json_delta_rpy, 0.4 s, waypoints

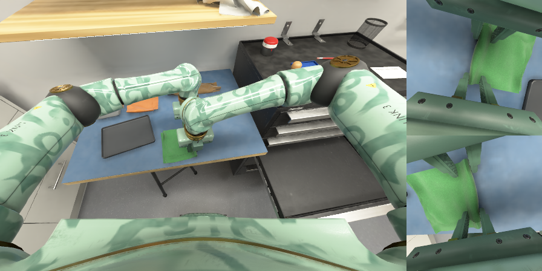R 393 37 835, 5 12 -99, 24 -96 -10, 25. L 484 58 836, -21 5 -98, -24 97 10, 25. Base. Head 0 58. Camera 158 -1 1301, 53 0 -85, 0 -100 0

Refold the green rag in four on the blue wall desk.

{"right": {"position": {"x": -1.8, "y": 5.4, "z": -1.4}, "rotation": {"roll": 0.8, "pitch": 0.1, "yaw": 0.0}, "grip": 0.14}, "left": {"position": {"x": -1.3, "y": 6.1, "z": -2.3}, "rotation": {"roll": 1.1, "pitch": 0.4, "yaw": -0.3}, "grip": 0.14}, "base": {"forward": 0.0, "left": 0.2, "turn_left": 0.0}}
